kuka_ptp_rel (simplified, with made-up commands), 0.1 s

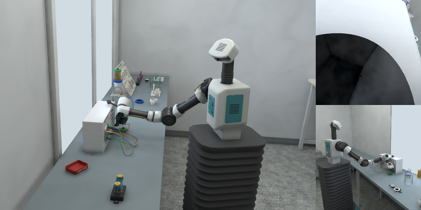R joints 40 23 60 -11 -90 102, 548 -527 31, 29 7 -95, -34 -93 -17, 0, tips 18 36 105, 19 56 107, 7 45 63, -10 44 55, -22 42 51. Torso joints 318. Base. Camera 728 1538 896, -21 -93 -32, -98 20 5

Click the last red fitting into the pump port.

PTP_REL {A1 0.75, A2 -0.23, A3 -1.15, A4 -0.43, A5 0.18, A6 0.33}
